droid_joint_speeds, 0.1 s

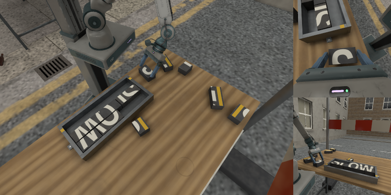R joints -40 40 -37 124 -12 43 132, 406 -56 51, -26 -54 -80, -90 43 0, 93. Torso joints 542. Base. Camera 715 -597 698, -28 48 -83, 88 48 -2

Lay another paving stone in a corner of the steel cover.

[-0.14, -0.38, -0.19, 0.02, -0.12, 0.32, -0.07, 0.27, 0.002, 0.000, 0.000, 0.00]
